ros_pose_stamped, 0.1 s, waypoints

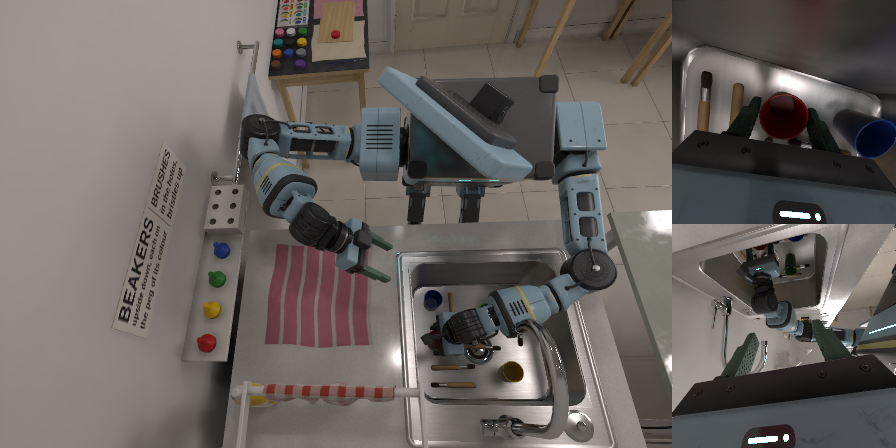R 430 -221 1145, 13 76 -64, -99 3 -17, 75. L 538 -66 794, 3 -26 -97, -99 -11 0, 62. Base. Camera 743 -216 1975, -44 -14 -89, -9 99 -11
right_pose: {position: {x: 0.4302, y: -0.2208, z: 1.1454}, orientation: {x: -0.656, y: 0.624, z: 0.238, w: 0.353}}
right_gripper: {position: 0.0750}
left_pose: {position: {x: 0.5383, y: -0.0658, z: 0.7939}, orientation: {x: 0.740, y: -0.660, z: 0.095, w: 0.088}}
left_gripper: {position: 0.0620}
base: {forward: 0.0000, left: 0.0000, turn_left: 0.000}

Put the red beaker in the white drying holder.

right_pose: {position: {x: 0.4304, y: -0.2213, z: 1.1454}, orientation: {x: -0.662, y: 0.619, z: 0.236, w: 0.350}}
left_pose: {position: {x: 0.5379, y: -0.0663, z: 0.7938}, orientation: {x: 0.742, y: -0.657, z: 0.096, w: 0.090}}
left_gripper: {position: 0.0590}
base: {forward: 0.0003, left: 0.0000, turn_left: 0.000}
